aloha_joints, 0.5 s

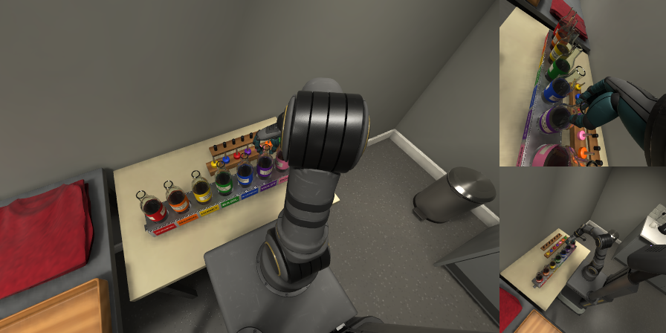R joints 4 9 -35 122 49 64 -121, 373 -102 189, 0 0 -100, 57 82 0, 20, tips 12 20 105, 18 53 106, 3 53 106. Torso joints 533. Base. Camera 3 128 733, 51 -24 -83, -43 -90 0
[0.062, 0.159, -0.608, 2.131, 0.848, 1.110, -2.114, 0.25, 0.012, 0.020, 0.105, 0.018, 0.053, 0.106, 0.003, 0.053, 0.106, 0.533, 0.000, 0.000, 0.000]

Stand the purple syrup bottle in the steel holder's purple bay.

[0.052, 0.118, -0.611, 2.110, 0.807, 1.135, -2.055, 0.53, 0.012, 0.008, 0.105, 0.018, 0.067, 0.106, 0.003, 0.067, 0.106, 0.532, 0.000, 0.000, 0.000]
